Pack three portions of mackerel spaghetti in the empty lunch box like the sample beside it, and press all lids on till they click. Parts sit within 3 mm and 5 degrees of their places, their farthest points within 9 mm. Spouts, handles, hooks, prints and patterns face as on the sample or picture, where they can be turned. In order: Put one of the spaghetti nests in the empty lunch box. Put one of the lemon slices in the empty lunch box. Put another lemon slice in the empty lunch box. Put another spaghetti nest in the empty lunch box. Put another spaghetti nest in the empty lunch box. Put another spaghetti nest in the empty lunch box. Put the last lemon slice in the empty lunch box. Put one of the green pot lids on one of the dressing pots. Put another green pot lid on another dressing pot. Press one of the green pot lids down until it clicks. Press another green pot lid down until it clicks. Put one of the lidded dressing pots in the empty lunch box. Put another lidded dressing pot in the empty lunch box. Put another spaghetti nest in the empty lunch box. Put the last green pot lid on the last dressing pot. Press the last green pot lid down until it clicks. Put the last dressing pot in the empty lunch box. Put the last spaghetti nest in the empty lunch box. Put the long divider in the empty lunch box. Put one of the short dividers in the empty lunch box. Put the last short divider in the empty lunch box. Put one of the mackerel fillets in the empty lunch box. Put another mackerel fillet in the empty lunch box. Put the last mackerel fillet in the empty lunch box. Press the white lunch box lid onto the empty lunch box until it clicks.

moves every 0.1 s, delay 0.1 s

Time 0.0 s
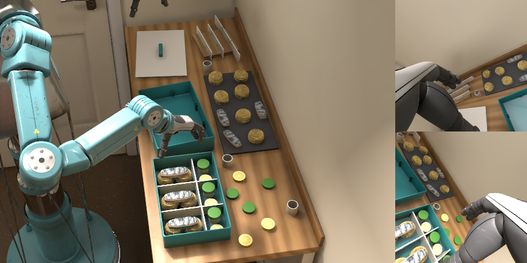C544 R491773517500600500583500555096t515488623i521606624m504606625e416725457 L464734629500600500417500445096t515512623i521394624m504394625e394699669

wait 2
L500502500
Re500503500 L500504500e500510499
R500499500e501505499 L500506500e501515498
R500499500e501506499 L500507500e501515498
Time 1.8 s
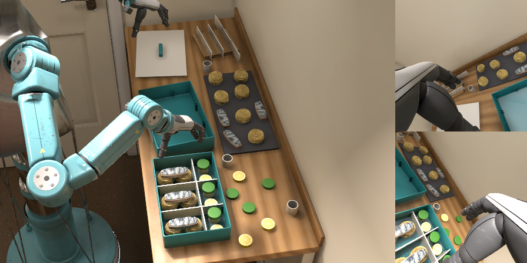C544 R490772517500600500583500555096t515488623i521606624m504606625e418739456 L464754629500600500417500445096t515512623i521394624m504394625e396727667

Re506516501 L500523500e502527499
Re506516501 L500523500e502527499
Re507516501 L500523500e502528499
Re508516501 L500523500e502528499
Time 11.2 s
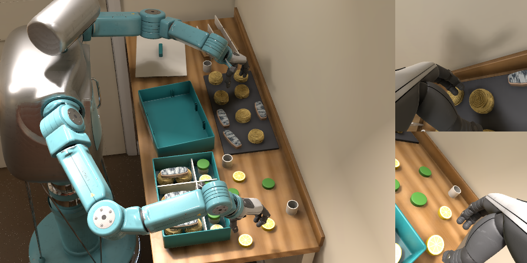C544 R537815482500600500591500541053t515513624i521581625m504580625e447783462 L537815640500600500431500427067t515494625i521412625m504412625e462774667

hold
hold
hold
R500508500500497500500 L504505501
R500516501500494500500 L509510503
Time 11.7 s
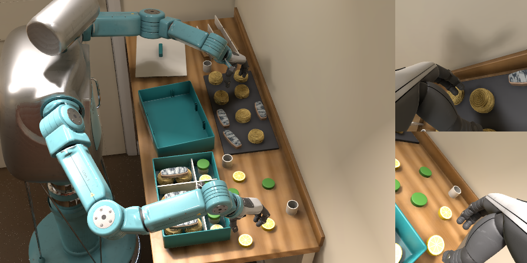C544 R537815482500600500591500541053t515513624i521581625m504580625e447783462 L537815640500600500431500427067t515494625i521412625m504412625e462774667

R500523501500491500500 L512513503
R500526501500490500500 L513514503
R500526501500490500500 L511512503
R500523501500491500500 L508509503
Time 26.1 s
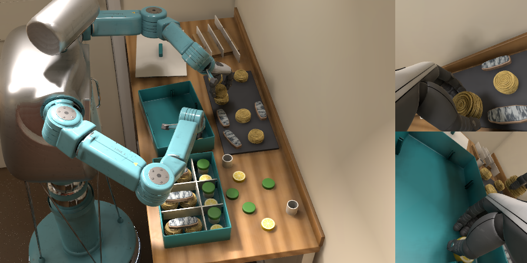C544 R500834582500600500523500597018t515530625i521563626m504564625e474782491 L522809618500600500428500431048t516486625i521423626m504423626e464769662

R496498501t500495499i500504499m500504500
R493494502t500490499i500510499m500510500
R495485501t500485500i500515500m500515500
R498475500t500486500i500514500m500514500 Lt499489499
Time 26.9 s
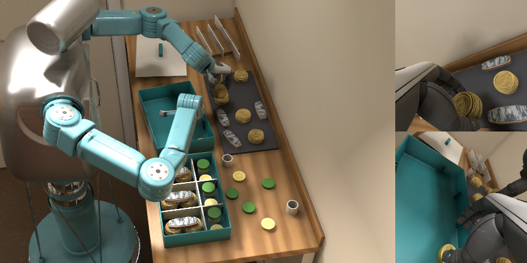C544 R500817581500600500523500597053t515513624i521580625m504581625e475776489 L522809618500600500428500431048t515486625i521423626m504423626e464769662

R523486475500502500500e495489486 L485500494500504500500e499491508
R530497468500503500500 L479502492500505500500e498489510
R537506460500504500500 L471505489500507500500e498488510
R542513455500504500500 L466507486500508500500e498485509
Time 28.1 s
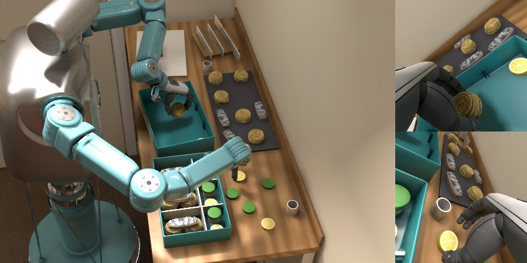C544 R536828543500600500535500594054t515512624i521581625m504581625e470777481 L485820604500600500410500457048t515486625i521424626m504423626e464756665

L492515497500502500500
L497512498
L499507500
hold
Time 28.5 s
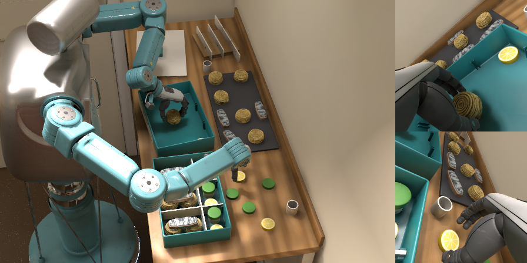C544 R535829543500600500535500594054t515512624i521581625m504581625e470777481 L482826602500600500409500459048t515486625i521424626m504423626e464760663

hold
hold
R501508500 L501507500
R501515500 L502513501
R500517500 L501513501
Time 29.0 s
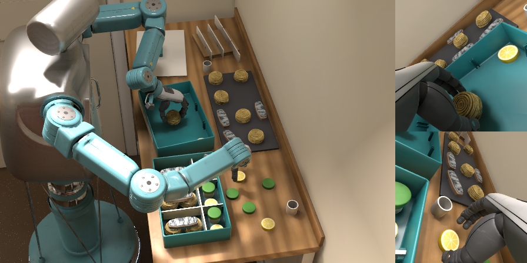C544 R536830543500600500535500594054t515512624i521581625m504581625e470778481 L482827603500600500409500459048t515486625i521424626m504423626e464762663

R500513500500501500500 L501509501
R500507500 L500505500
L500502500
hold
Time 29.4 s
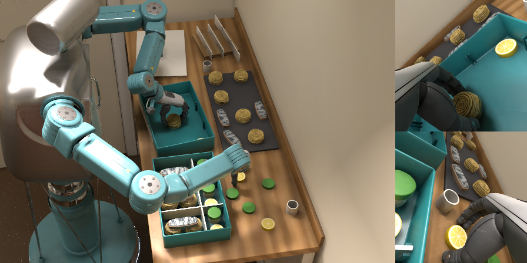C544 R536835543500600500536500593054t515512624i521581625m504581625e470780482 L482831603500600500409500459048t515486625i521424626m504423626e464764663

hold
Rt500504500i500497500m500497500 L500500500t501492499i500506499
Rt500509500i500492500m500492500 L500501500t500497500i500502500m500501500
Rt500512500i500488500m500488500 Lt500501500i500499500m500499500
Rt500504500i500498500m500499500 L500501500t500501500i500498500m500498500
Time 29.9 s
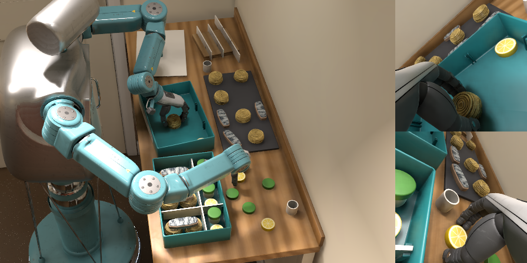C544 R536835543500600500536500593044t515517624i521577625m504577625e470780482 L482832603500600500409500459049t515487625i521423626m504423626e464764663

Rt500507499i500496499m500499499 Lt500502500i500498500m500498500
Rt500510498i500495499m500499499 L500498500t500502500i500498500m500497500
L500489500t500505500i500494500m500494500e501489501
Ri500493499m500497500 L501479501t500507500i500491500m500491500
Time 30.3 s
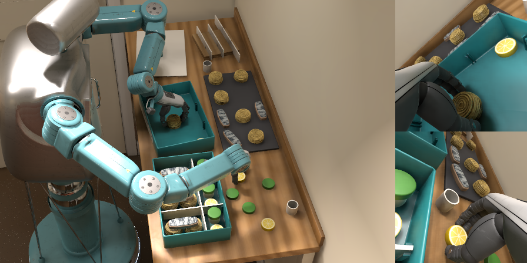C544 R536835543500600500536500593036t515522624i521573625m504574625e470780482 L482831603500600500409500459054t515489625i521420626m504420626e464765663

Rt501508499m500496500 L503470505500502501500t500505500m500493500
R500498500i499493499 L507466510499505501500i500496500
R500488501t501509499i499493499 L511471516498508501500
R499476502500499500500 L515479522498510502500
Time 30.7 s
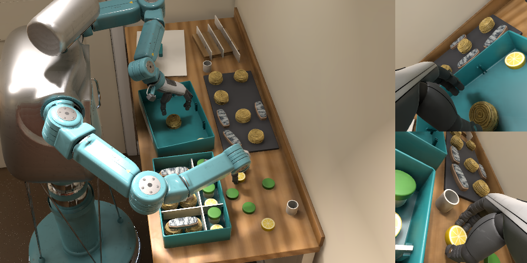C544 R536834543500600500536500593035t515523624i521572625m504573625e470780482 L484818606499600499407499463067t515494625i521412626m504412626e463757667

R496466507500497500500 L521488530498513503500
R492461513500496500500 L526496538497517504500e471495547
R487466523500493500500 L531502545497520505500
R481475532500489500500 L534506550497522506500
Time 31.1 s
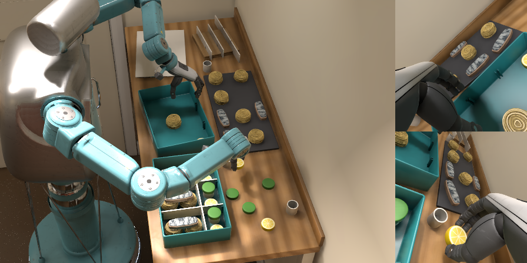C544 R533820547500600500531500595035t515523624i521572625m504573625e471775481 L494814620493600496401493484067t515495625i521412626m504412626e454753685

R474486542500486501500e511495515 L536508551497524506500
R469492551500483501500e513497520 L536508551497524506500
R466496556500481500500e515500527 L535507549498523506500
R465497558500480500500e515502532 L533507546499522505500
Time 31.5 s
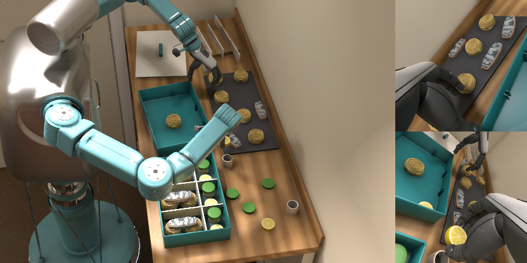C544 R521814566500600500509500600035t515523624i521572625m504573625e475773487 L508817642482598495403483518067t515495625i521412626m504412626e442755699

R465497558501480501500e515502537 L529508539500520504500
R466499556501481501500t501510498i500493499m500496499 L523510532501516504500
R470504549500484500500 L516510522501511503500
R475511540500487500500 L509510515501507501500
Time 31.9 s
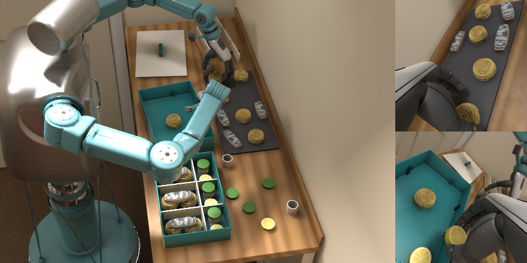C544 R507813591500600500481500598034t515523624i521572625m504572625e481774503 L519821657474597500413476543067t515495625i521412626m504412626e445759696

R482521529501490500500 L505506507501504500500
R487528520501493500500 L502502502
R493529511500496500500
R497523505500498500500
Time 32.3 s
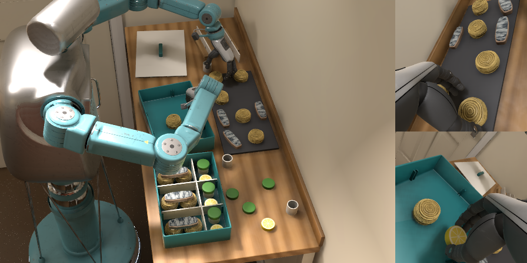C544 R499823602500600500468500595034t515523624i521572625m504572625e483779515 L521823660474596502415476547067t515495625i521412626m504412626e447762694

R499513502
hold
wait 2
R501501499 L499501500
R501503499 L499504501
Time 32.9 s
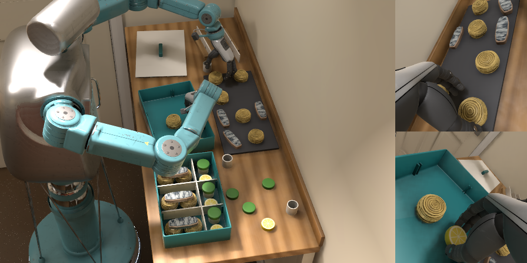C544 R499828603500600500467500594034t515523624i521572625m504572625e482782516 L521823660474596502415476547067t515495625i521412626m504412626e447762694

R500505499501500500500e500499498 L499506501
R500505499 L499506501
R500504499501499500500 L499505501
R500505500 L499506501
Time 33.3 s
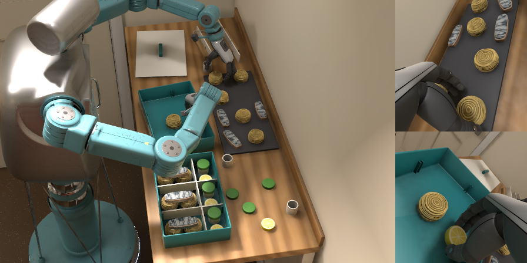C544 R499829603500600501467499594034t515523624i521572625m504572625e482782515 L521825660474596502415476547067t515495625i521412626m504412626e446762695

R501505500 L499506501
R500504499501500501500 L499505501
R500504499 L499505500
R500504500 L499506500
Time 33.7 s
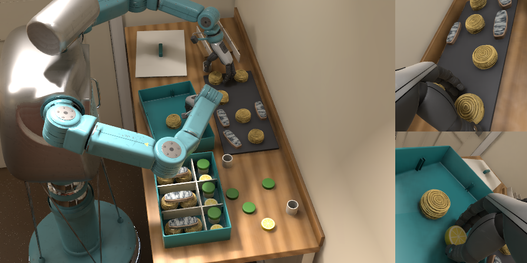C544 R499831603499600502466498594034t515523624i521572625m504572625e481783515 L520827661474596503415476547067t515495625i521412626m504412626e446764695

R500503500 L499506501
R500503500 L499505501
L499503501
hold
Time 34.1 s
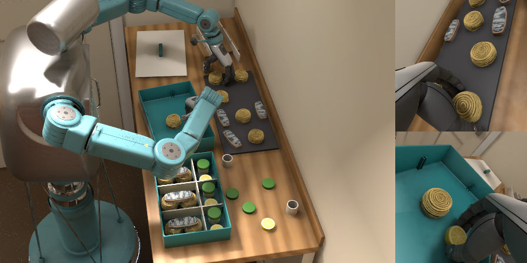C544 R499833602499600502466498594034t515523624i521572625m504572625e481784515 L520830661474596503415476547067t515495625i521412626m504412626e446765695

R500500500
hold
hold
L500500500
Lm500500499
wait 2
Rt501505499i500497499m500498499 L500499500t501496500i500504500m500506501
Rt500499500i500499500m500499500 Lt501490500i500510500m500511501
R500501500501499500500i500501500m500501500 Lt500490500i500510500m500512501
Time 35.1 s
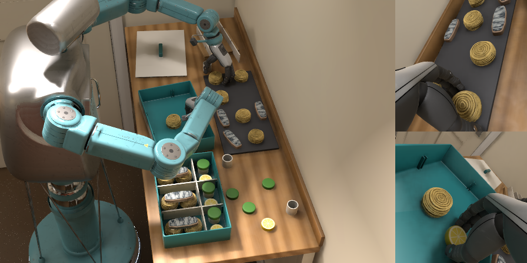C544 R499833602499600502466498594035t515522624i521572625m504572625e481784515 L520830661474596503415476547064t515493625i521414626m504415625e446765695

Rt500499500i500502500m500502500 Lt500490500i500509500m500505500
R500500500500500500500t500499500i500503500m500503500 Lt500497500m500504500
Rt500498500i500503500m500503500 Lt500499499i500501499m500502499
R500500500t500491500i500508500m500508500 Lt500495499i500503499m500504499
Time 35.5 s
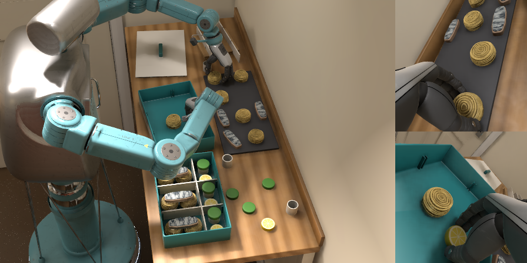C544 R499833602499600503465497594039t515520624i521575625m504575625e481785515 L520830661474596503415476547049t515486625i521423626m504423626e446765695

Rt500486500i500512500m500513500 Lt501491499i500505499
Ri500511500
Lt501489499i500507499m500506499
hold
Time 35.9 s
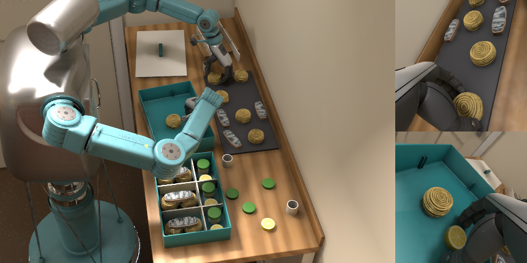C544 R499833602499600503465497594064t515508625i521586626m504587625e481785515 L520830661474596503415476547047t516485624i521423625m504423626e446765695

Li500507499
Lt500489499
R500501500
hold
R500500500
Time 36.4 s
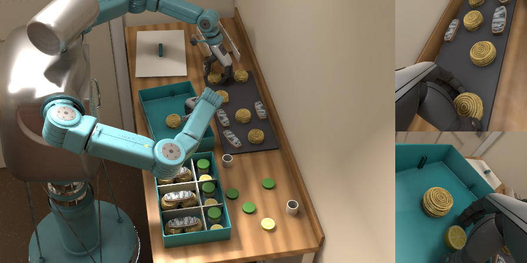C544 R499833602499600503465497594066t515506624i521587625m504588625e481785515 L520830661474596503415476547046t516485624i521425625m504425625e446765695

R500493500
R500483500
R501471499500501500500
R503461499500502500500
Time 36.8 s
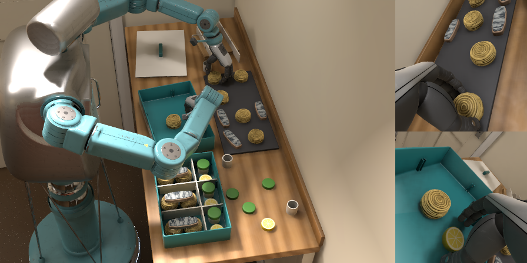C544 R499830602499600503465497594066t515506624i521587625m504588625e481783515 L520830661474596503415476547045t516485625i521425625m504425625e446765695

R508460497500505500500 L499494499
R513467495500508500500 L498483498
R520478493500512500500 L494474496500501500500
R527489491499516500500e502487494 L488469492499502500500
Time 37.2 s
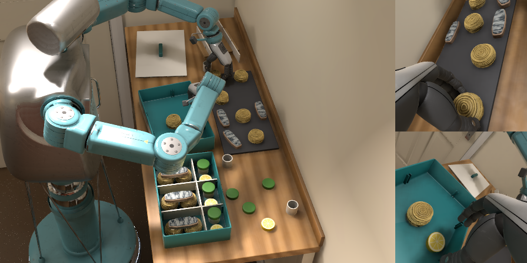C544 R502815601500600503472497596066t515506624i521587625m504588625e483776513 L519826661474597503415476547045t516485625i521425625m504425625e445763696

R534499489499520500500 L479471486500504500500
R542506487499525500500 L470477479500505501500e486484512
R546512485500528500500 L460485473500507501500
R548513483500529500500 L452490468500508500500
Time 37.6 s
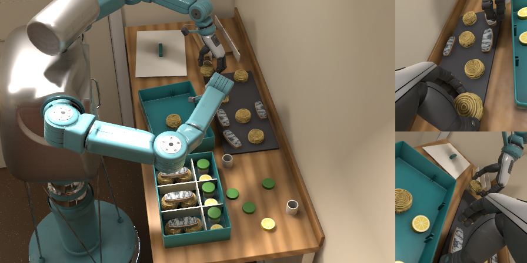C544 R517813597500600502501498600066t515506624i521587625m504588625e483772511 L511815655474597504418476551045t516485625i521425625m504425625e441757700

R548514483499529500500 L447494464500509500500
R548513484499529499500 L446495463499509501500e488493508
R544512486499527499500 L446497463499509501500
R538511488499523500500 L447497464500509501500
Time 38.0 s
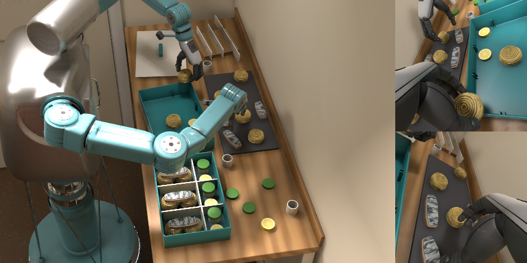C544 R537819590500600501543499590066t515506624i521587625m504588625e483773512 L489811641475597507425476561045t516485625i521425625m504425625e434754705

R530509491499518500500 L453501468500509501500
R522506493500513499500 L461508474499507501500
R514504496500508499500 L470517479499505501500
L478525485500504501500
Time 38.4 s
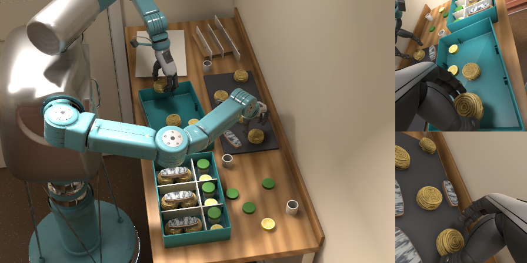C544 R551822585499600500566500575066t515506624i521587625m504588625e484773517 L469812627476597510433476570045t516485625i521425625m504425625e434754705

L486527491e506510497
R500500500 L493525495
L498517498
L500508500
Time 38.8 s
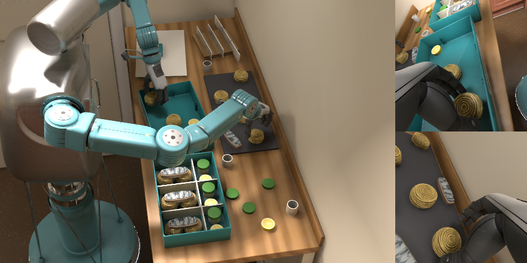C544 R552823585500600500568500573066t515506624i521587625m504588625e484773517 L462823622476596511435476572045t516485625i521425625m504425625e436759704

hold
hold
L500500500500501500500
R500500500
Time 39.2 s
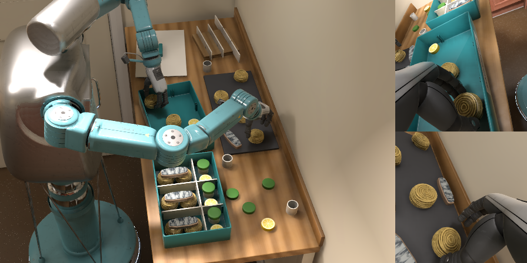C544 R552823585500600500568500573066t515506624i521587625m504588625e484773517 L462825622476596511435475572045t516485625i521425625m504425625e437760703

hold
R500501500
R500504500 L500502500
R500506500 L500504499
R500506500 L499505499
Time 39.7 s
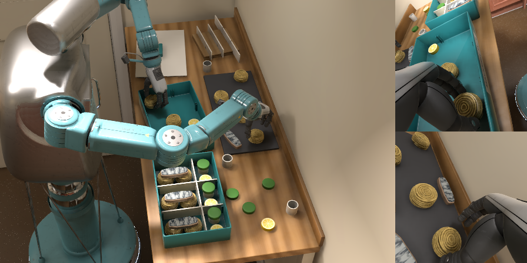C544 R552823585500600500568500573066t515506624i521587625m504588625e484773517 L462825622476596511436475573045t516485625i521425625m504425625e437760703

R500506500 L499504500
R500506500e500499500 L499504500
R500506500 L500504499
R500505500 L500504499
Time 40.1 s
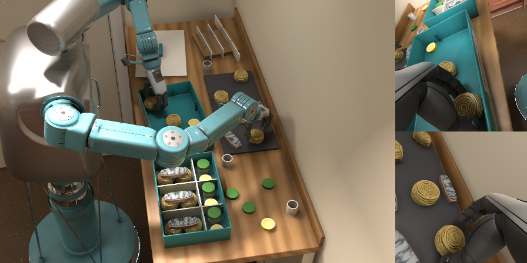C544 R552826585500600500568500573066t515506624i521587625m504588625e484774518 L462827622476596511436475573045t516485625i521425625m504425625e437761703

R500506500 L499504500
R500506500 L499503500
R500506500 L499503500
R500506500 L499503499
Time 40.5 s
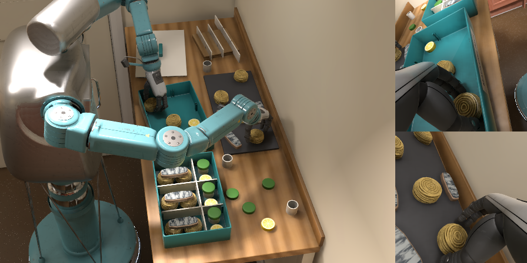C544 R552829585500600500568500573066t515506624i521587625m504588625e484775518 L462829622476596511436476573045t516485625i521425625m504425625e437762703

R500506500 L499503499
L500502500
hold
hold
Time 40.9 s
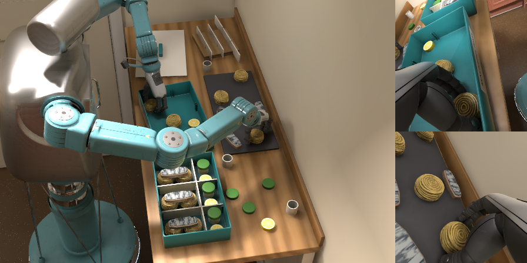C544 R552831585500600500568500573066t515506624i521587625m504588625e484776518 L461830622476596511436475573045t516485625i521425625m504425625e437763703

Rt500502500i500499500m500498500 L500501500t499491499i500505500m501504499
Rt500508500i500493500m500493500 Lt500496500i500502500m500502500
Rt500512500i500488500m500488500 L500501500t500501500i500499500m500499500
Rt500501500i500499500m500499500 L500501500
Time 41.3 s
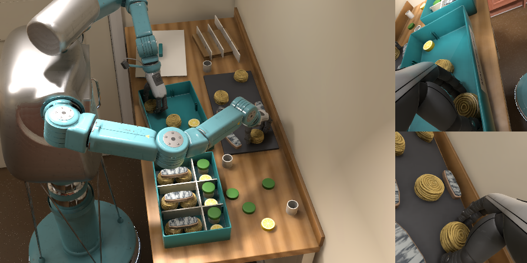C544 R552831585500600500568500573059t515510625i521584625m504584625e484776518 L461831622476596511436475573046t515486625i521424625m504424626e437763703

Rt500505500i500498500m500499500 Lt500502500i500498500m500498500
Rt500508499i500497499m501500499 L500498500t500502500i500498500m500498500
Rt501511498i500493499m501496499 L500489500t500504500i500495500m500495500
Rt501509499 L501480500t500508500i500491500m500490500
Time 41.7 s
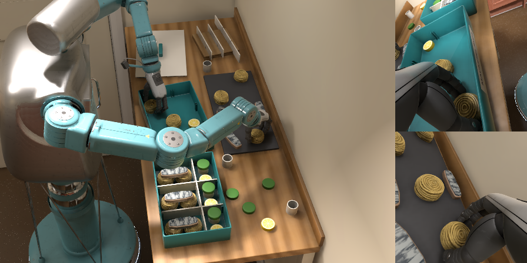C544 R552831585500600500568500573051t515515624i521581625m504581625e484776518 L461830622476596511436475573051t515488625i521422625m504422626e437763703

Rt501510499i500492500m500495500 L505471501499499499500t500506500i500491500
R499499500 L510467502499498498500
R498490500500501500500 L517470504499496498500e498482500
R497479500i499493499 L524477504499495498500
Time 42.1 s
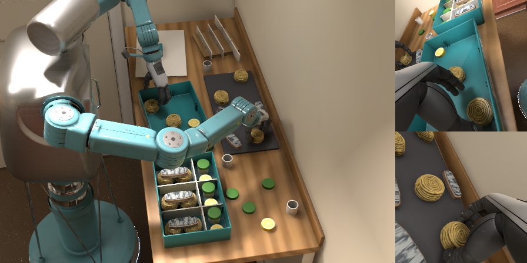C544 R552830585500600500568500573048t515516624i522579626m504580625e484776518 L464818622477597510434478572066t515494625i521413625m504413626e436758704

R491471499500501500500 L532485506499493497500
R482469499500502500500 L540493508499491495500
R472473498500504500500 L548500510498489494500
R462480498500505500500 L554504510498488493500e509504493
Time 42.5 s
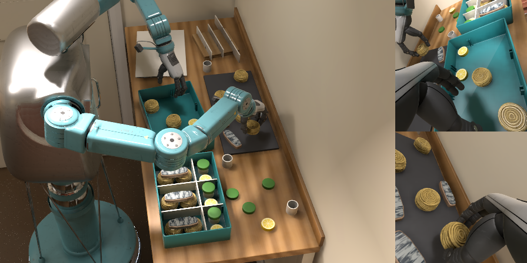C544 R546818585500600500570500571048t515516624i521579625m504579625e484771513 L480812625482598505425483564067t515494625i521412625m504413626e437754703

R452487497500506500500 L557505511499487492500e512503490
R443492496500506501500 L557506511499487492500e514504488
R438495496500507501500 L555507511499488493500e515506487
R438496496500507501500 L552508510499488493500e516507485
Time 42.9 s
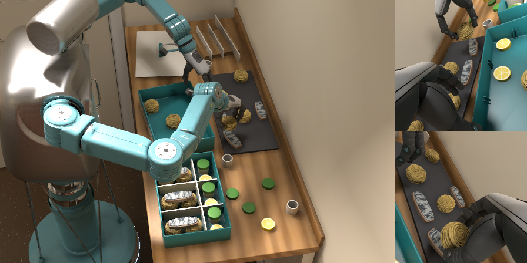C544 R525813583501600500576499564048t515516624i521579625m504579625e481768500 L504815630491600501413492549067t515494625i521412625m504413626e442756699

R440497496500507501500 L544511508500490493500
R443499496500507501500e497498493 L534514506500492494500
R452505497499506501500 L522516504500495496500
R462512498499504501500 L513515503501497498500
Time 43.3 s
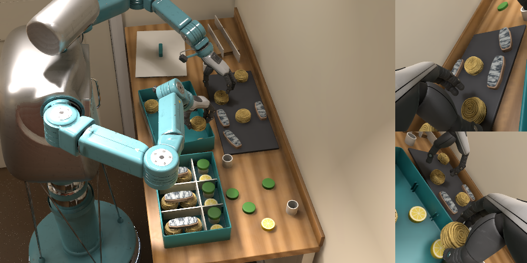C544 R500812581501600501583499556048t515516624i521579625m504579625e479768493 L522819633499600499407499537067t515494625i521412625m504413626e448759693

R472522499500503501500 L505510501
R480527500500502501500
R489526500
R495521500 L500500500
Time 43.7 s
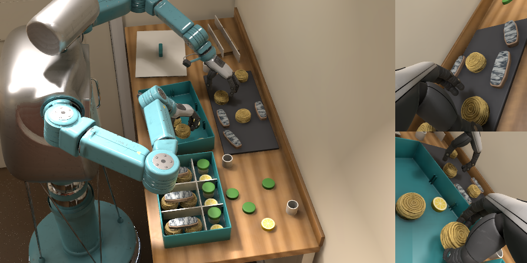C544 R489821581500600500585500552048t515516624i521579625m504579625e478773494 L524823633500600500406500535067t515495625i521412625m504413626e449762692

R499512500
R500504500
hold
hold
hold
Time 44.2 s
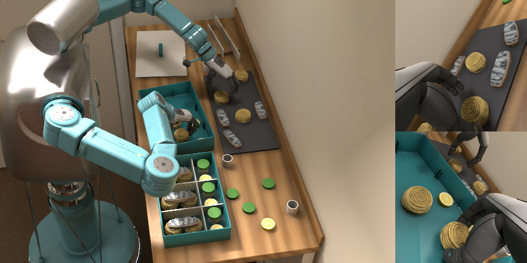C544 R488826581500600500585500552048t515516624i521579625m504579625e477777494 L524823633500600500406500535067t515495625i521412625m504413626e449762692

R500502499 L500502500
R500503499 L500505500
R500504500 L500506500
R500505500 L500506500
R499505500 L500506500
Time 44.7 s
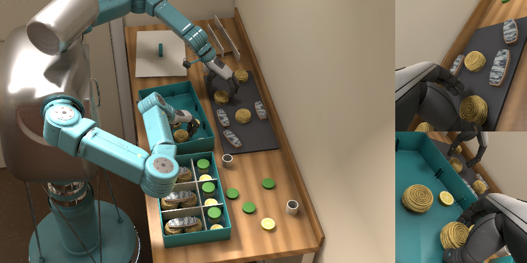C544 R488827580500600500585500552048t515516624i521579625m504579625e477777494 L524824634500600500406500535067t515495625i521412625m504413626e449763692

R500504500 L500506500
R500504500 L500505500
R500504500e501499500 L500505500
R500503499 L500506500
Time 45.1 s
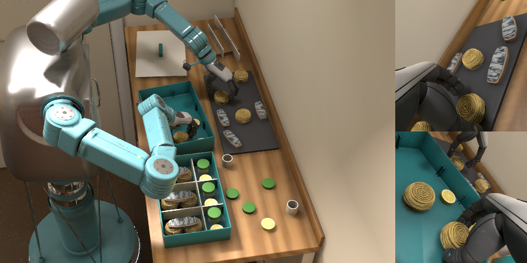C544 R488829580500600500585500552048t515516624i521579625m504579625e477779494 L524827634500600500406500535067t515495625i521412625m504413626e449764691

R500503499 L500506500
R499503500 L500506500
R500503500 L500506500
R500503500 L500505500
